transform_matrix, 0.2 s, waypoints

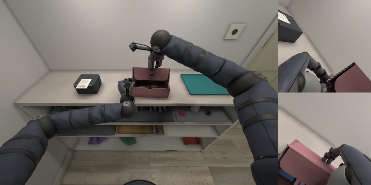R 626 -113 953, 0 0 -100, 99 -13 0, 58, tips 14 12 125, 23 84 126, 6 86 125, -10 41 61, -21 40 56. L 624 -5 912, 82 -56 -13, -56 -83 1, 3, tips 14 -35 125, 17 -53 124, 5 -53 125, -10 -44 58, -22 -42 51. Base. Head -5 43. Camera 132 -7 1267, 73 -6 -68, -8 -100 0
right matrix: 0.129 0.992 -0.005 0.626 0.992 -0.129 0.000 -0.113 -0.001 -0.005 -1.000 0.953; gripper: 0.058; thumb: 0.014 0.012 0.125; index: 0.023 0.084 0.126; middle: 0.006 0.086 0.125; ring: -0.010 0.041 0.061; little: -0.021 0.040 0.056
left matrix: 0.114 -0.563 0.818 0.624 -0.066 -0.826 -0.559 -0.005 0.991 0.010 -0.131 0.912; gripper: 0.003; thumb: 0.014 -0.035 0.125; index: 0.017 -0.053 0.124; middle: 0.005 -0.053 0.125; ring: -0.010 -0.044 0.058; little: -0.022 -0.042 0.051
base: 0.000 0.000 0.000
head: -0.079 0.746

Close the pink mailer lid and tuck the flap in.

right matrix: 0.131 0.991 -0.002 0.628 0.991 -0.131 0.001 -0.113 0.001 -0.002 -1.000 0.953; gripper: 0.034; thumb: 0.016 0.029 0.122; index: 0.023 0.074 0.125; middle: 0.006 0.077 0.124; ring: -0.011 0.041 0.061; little: -0.021 0.040 0.055
left matrix: 0.125 -0.566 0.815 0.624 -0.068 -0.825 -0.562 -0.005 0.990 0.015 -0.142 0.908; gripper: 0.008; thumb: 0.014 -0.033 0.124; index: 0.017 -0.056 0.124; middle: 0.005 -0.057 0.125; ring: -0.010 -0.044 0.057
